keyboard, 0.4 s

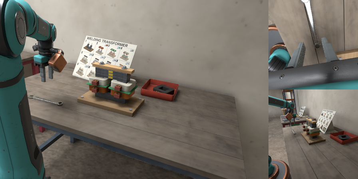R -404 385 972, -5 100 2, 36 0 93, 40. Camera 520, 3 39 92, 100 -8 0

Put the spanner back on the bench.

> r11 w1
